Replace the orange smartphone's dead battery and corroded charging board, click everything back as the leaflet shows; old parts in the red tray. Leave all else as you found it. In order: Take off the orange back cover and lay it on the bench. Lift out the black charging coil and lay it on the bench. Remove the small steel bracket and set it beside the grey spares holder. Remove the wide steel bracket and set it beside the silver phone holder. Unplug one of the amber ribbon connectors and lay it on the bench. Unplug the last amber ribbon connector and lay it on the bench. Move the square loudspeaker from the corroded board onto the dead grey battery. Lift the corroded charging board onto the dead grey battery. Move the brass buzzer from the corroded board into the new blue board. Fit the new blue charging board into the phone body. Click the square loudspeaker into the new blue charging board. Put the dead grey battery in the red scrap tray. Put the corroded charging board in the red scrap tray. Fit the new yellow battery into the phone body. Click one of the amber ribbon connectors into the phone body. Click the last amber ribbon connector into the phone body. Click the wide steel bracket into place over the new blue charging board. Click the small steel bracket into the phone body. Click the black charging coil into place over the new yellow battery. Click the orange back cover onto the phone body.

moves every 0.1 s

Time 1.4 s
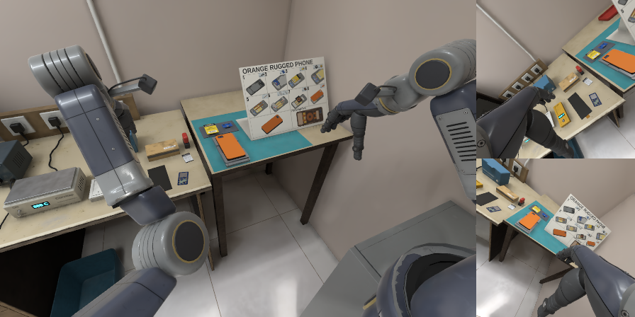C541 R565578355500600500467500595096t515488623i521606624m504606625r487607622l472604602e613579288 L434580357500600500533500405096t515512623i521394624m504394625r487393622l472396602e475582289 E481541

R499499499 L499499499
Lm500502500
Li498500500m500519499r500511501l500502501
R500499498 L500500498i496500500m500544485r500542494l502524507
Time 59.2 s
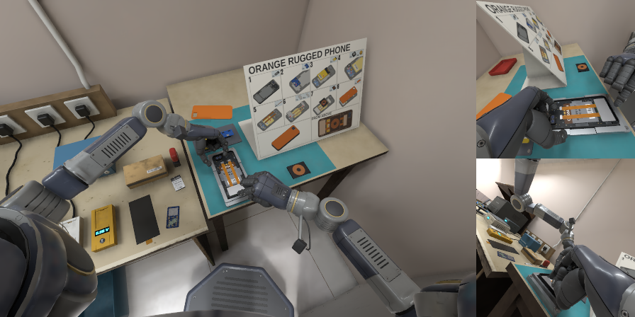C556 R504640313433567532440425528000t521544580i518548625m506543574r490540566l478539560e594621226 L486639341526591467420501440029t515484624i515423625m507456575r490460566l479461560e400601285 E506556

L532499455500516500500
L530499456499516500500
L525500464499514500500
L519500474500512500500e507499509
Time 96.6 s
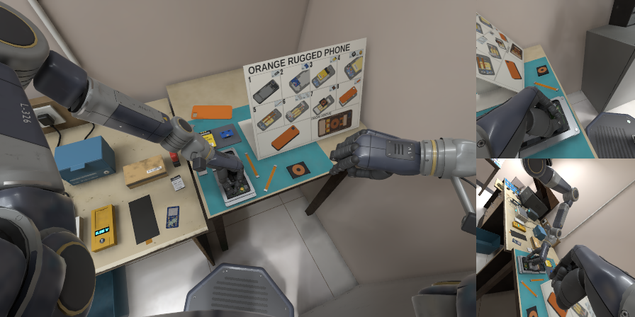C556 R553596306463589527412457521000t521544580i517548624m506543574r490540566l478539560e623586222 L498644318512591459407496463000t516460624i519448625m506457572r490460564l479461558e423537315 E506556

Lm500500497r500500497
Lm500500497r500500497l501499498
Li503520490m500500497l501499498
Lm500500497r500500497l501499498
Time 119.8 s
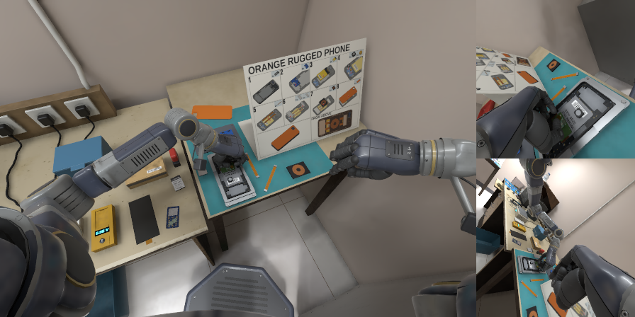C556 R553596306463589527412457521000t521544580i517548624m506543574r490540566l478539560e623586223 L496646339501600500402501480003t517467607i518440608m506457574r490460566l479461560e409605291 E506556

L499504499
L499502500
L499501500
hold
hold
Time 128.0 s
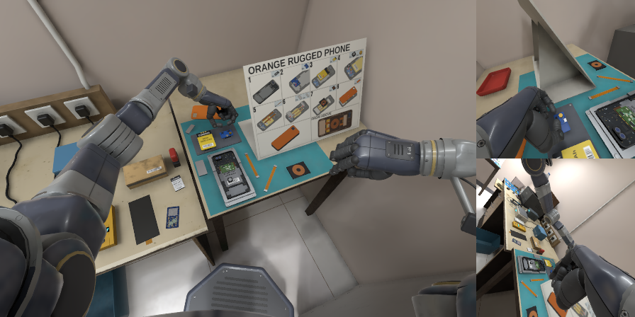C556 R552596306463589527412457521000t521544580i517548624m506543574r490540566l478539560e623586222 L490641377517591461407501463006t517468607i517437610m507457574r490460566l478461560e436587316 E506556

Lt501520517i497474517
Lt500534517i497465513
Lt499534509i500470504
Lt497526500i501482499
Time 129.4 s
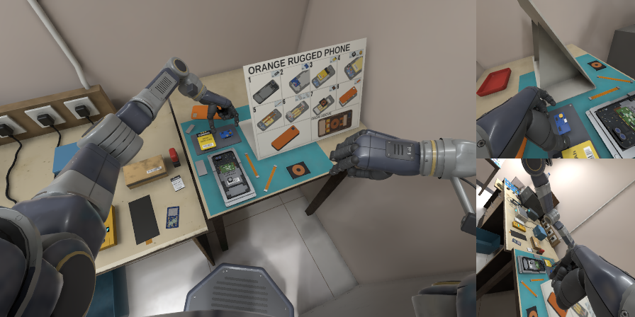C556 R552596306463589527412457521000t521544580i517548624m506543574r490540566l478539560e623586222 L490641377517591461407501463045t515495624i515413625m507457574r490460566l478461560e436587317 E506556

Lt500486500i500512500
Lt500488500i500511500
Lt500491500i500505500
Lt500501500
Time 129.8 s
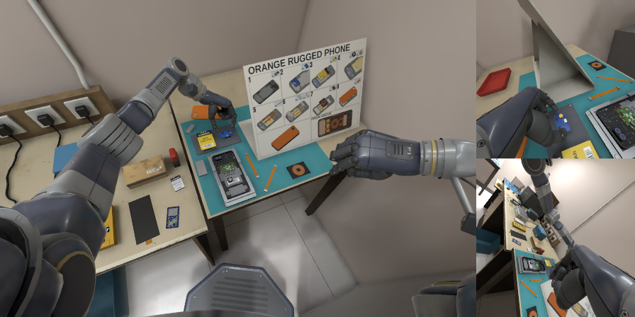C556 R552596306463589527412457521000t521544580i517548624m506543574r490540566l478539560e623586222 L490641377517591461407501463023t515480625i515428626m507457574r490460566l478461560e436587317 E506556

Lt500492499i501511498m500500499r500500498l501499499
Lt500498500i500501500m499500500r500499500l501500500
Lt501490498i501509498m500500499r500500499l500500499
Lt500501500i499495501m500500501r500500501l500500501
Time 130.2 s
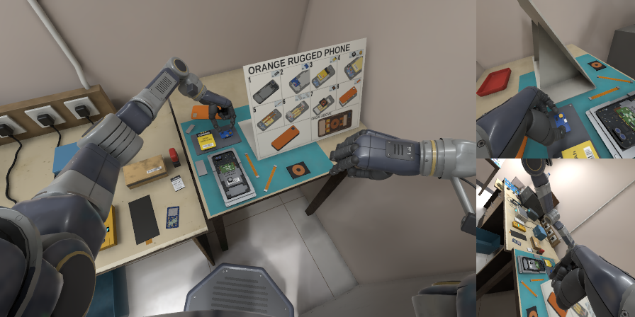C556 R552596306463589527412457521000t521544580i517548624m506543574r490540566l478539560e623586222 L490641377517591461407501463016t515476624i516433625m506457574r490460565l479461559e436587317 E506556

L499500498
L499503498
L499507499
L500505499
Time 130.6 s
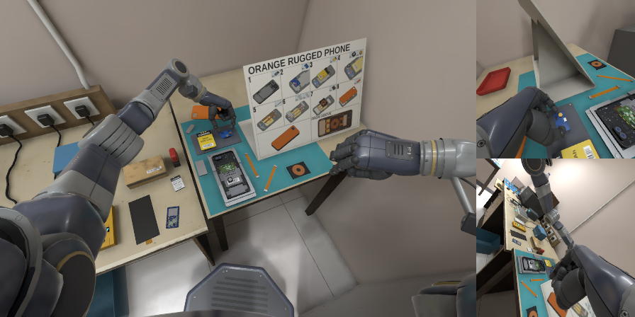C556 R552596306463589527412457521000t521544580i517548624m506543574r490540566l478539560e623586222 L490642377517591461407501463019t515477624i515429626m506457574r490460566l479461560e436587317 E506556

hold
L499500498
hold
hold
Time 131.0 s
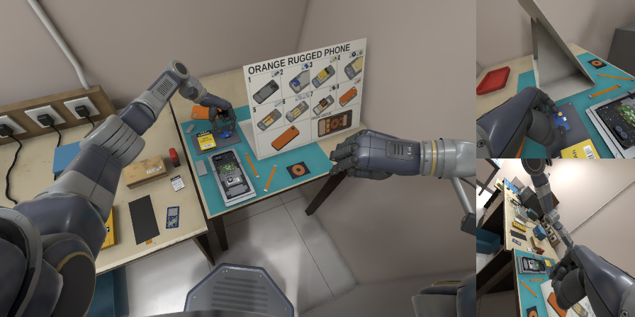C556 R552596306463589527412457521000t521544580i517548624m506543574r490540566l478539560e623586222 L490643377517591461407501463019t515477624i515429626m506457574r490460566l479461560e436588316 E506556

L499502498
L499506498500499500500
L499507498
L499505498
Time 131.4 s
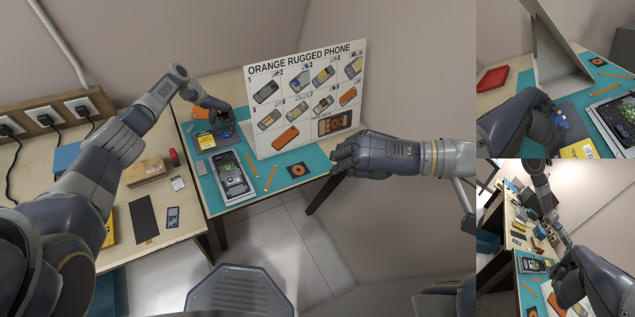C556 R552596306463589527412457521000t521544580i517548624m506543574r490540566l478539560e623586222 L490645377517591461407501462019t515477624i515429626m506457574r490460566l479461560e437589316 E506556

L500503499
L500502499
L499502498
hold
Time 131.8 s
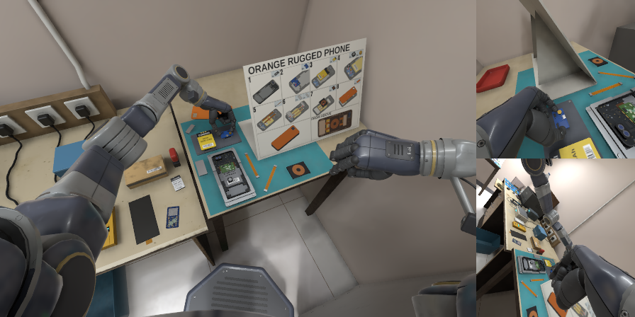C556 R552596306463589527412457521000t521544580i517548624m506543574r490540566l478539560e623586222 L490646377517591462407501462019t515477624i515430625m506457574r490460566l479461560e437589316 E506556

hold
Lt500498501i500503500
Lt500495500i500505500
hold
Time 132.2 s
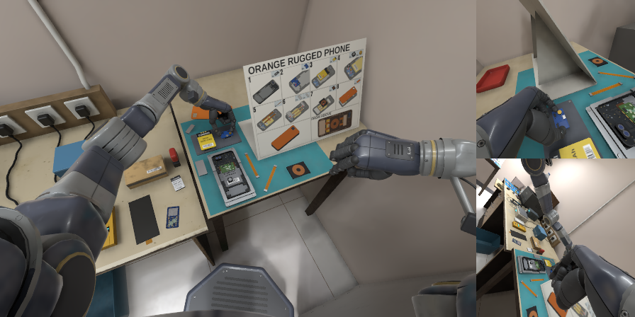C556 R552596306463589527412457521000t521544580i517548624m506543574r490540566l478539560e623586222 L490646377517591462407502462018t516477625i515430626m506457574r490460566l479461560e437589316 E506556

Lt500494500i500506500
Li500501500
Lt499497499i500505499m500500499r500500499l500500499
L499502498t500495498i501507498m500500497r500500497l500500497
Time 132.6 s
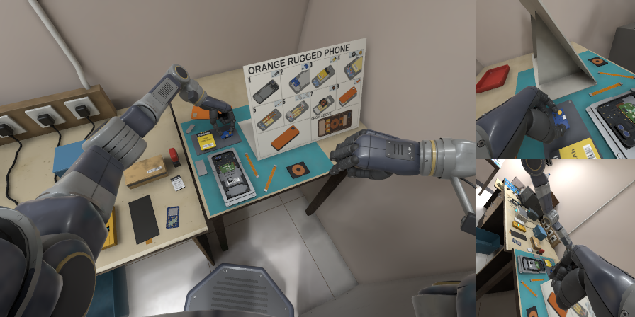C556 R552596306463589527412457521000t521544580i517548624m506543574r490540566l478539560e623586222 L490646377517591462407501462015t516474625i515431626m506457574r490460566l479461559e437589316 E506556

L499501498l501500497
L499500498m500500497r500500497
L498498498m500500497r500500497l501499498
L499497499
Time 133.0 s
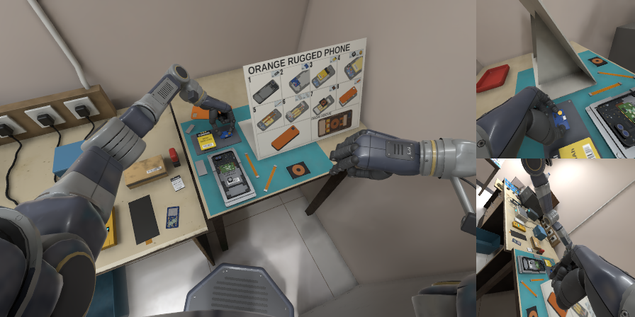C556 R552596306463589527412457521000t521544580i517548624m506543574r490540566l478539560e623586222 L490645377517591461407501462016t516475624i515432626m507456570r490460562l479460556e437589316 E506556

L499494499t499495499i500505499m500500497r500499498l500500498e498495502
L500491498l500500499
L500485493t500495499
L502481485
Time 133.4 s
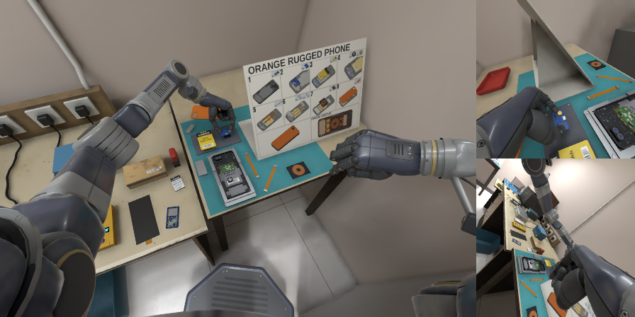C556 R552596305463589527412457521000t521544580i517548624m506543574r490540566l478539560e623586222 L490641375517591462407501462016t515475624i515432626m507456568r490459561l479460555e433588315 E506556

L504486472
L506493460e468519478
L507497452e469521474
L509498448e475521472
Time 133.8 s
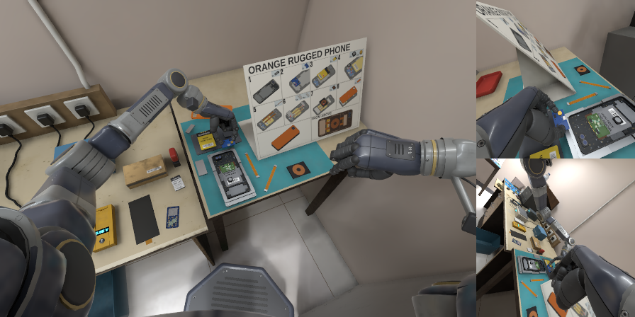C556 R553596306463589527412457521000t521544580i517548624m506543574r490540566l478539560e623586222 L493638357517591462408501462016t515475624i515432626m507456568r490459561l479460555e420596306 E506556

L510499447t500494499i501506499e480521471
L510499448i501507499r500499499e483519472
L509499448m500500499l500499499e486518472
L509499448e489517472
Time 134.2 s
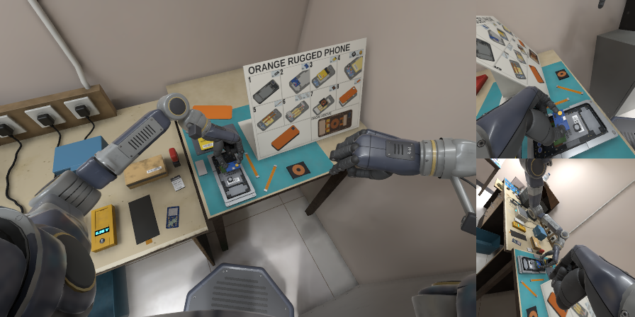C556 R553596306463589527412457521000t521544580i517548624m506543574r490540566l478539560e623586222 L497638335517591462408501462016t515475624i515433626m507456567r490458560l479459554e411605293 E506556

L508503453500501499500e492516474
L506508461
L504512475
L502513489i500505498
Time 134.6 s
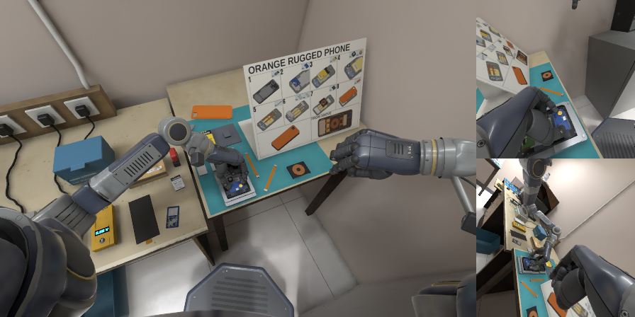C556 R553596306463589527412457521000t521544580i517548624m506543574r490540566l478539560e623586223 L500642321517591462407502462016t515475624i515433626m507456567r490458560l479459554e409611283 E506556

L500508496t500495499
L499503499
Li501505499m500500501
Ll500501501
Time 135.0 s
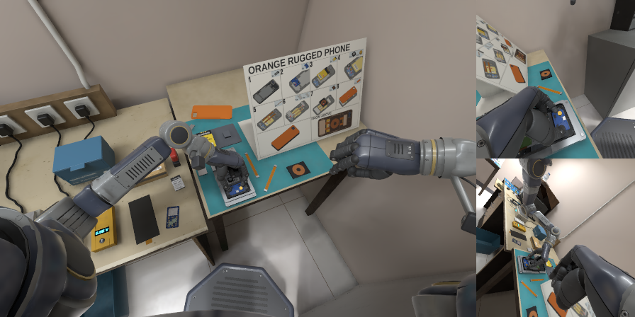C556 R553596306463589527412457521000t521544580i517548624m506543574r490540566l478539560e623586223 L500643320517591462407502462016t515475624i515432625m507456567r490458560l479459554e410612281 E506556

hold
L500500499
L501501499500499500500
L501502500
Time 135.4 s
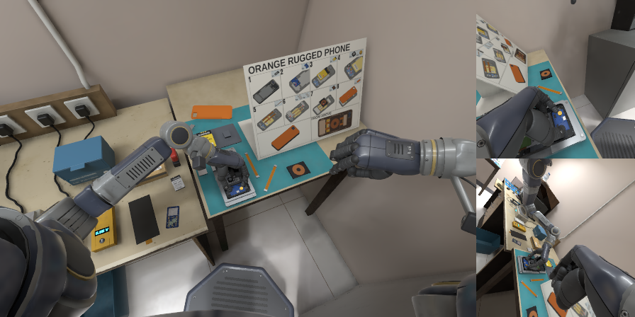C556 R553596306463589527412457521000t521544580i517548624m506543574r490540566l478539560e623586223 L500644320518591462408502462016t515475624i515432625m507457568r490458560l478460555e410612281 E506556

L500502500
L500502499
L500502499
L500502499
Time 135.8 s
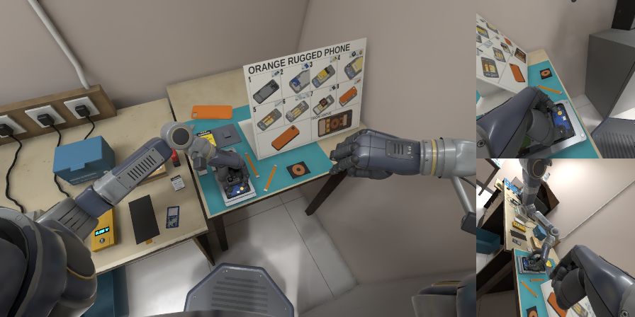C556 R553596306463589527412457521000t521544580i517548624m506543574r490540566l478539560e623586223 L500645321517591462408502462016t515475624i515432625m507457568r490458560l478460555e410613281 E506556

L500503499
hold
hold
L499501499m500500501r500501501
